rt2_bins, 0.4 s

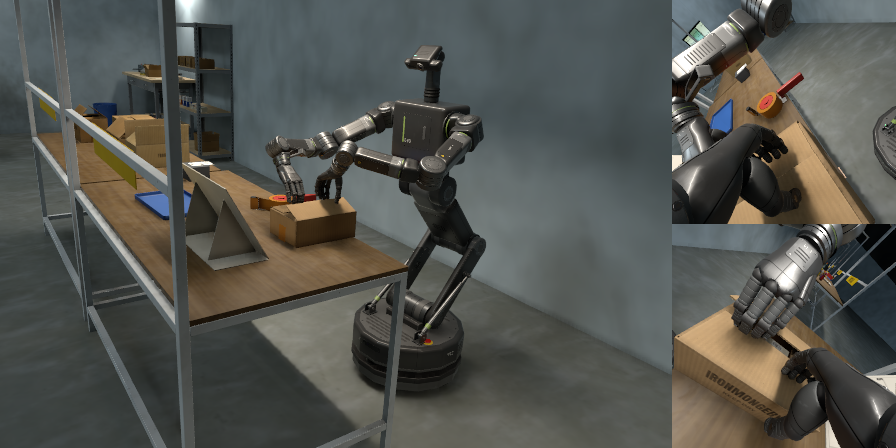R 599 -119 898, 1 6 -100, 8 99 6, 66, tips 15 6 125, 21 87 125, 4 88 125, -12 88 122, -28 90 109. L 491 -25 918, 0 1 -100, 8 100 1, 52, tips 15 -13 124, 21 -80 125, 4 -80 125, -13 -81 122, -27 -83 109. Base. Camera 1749 1499 1491, -61 -72 -32, -77 63 5

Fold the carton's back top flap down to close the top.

0 128 128 128 128 128 128 79 128 128 128 128 128 128 128 128 128 128 128 128 128 128 128 128 126 115 128 128 128 127 128 127 129 128 128 128 128 128 128 128 128 128 128 128 128 128 128 128
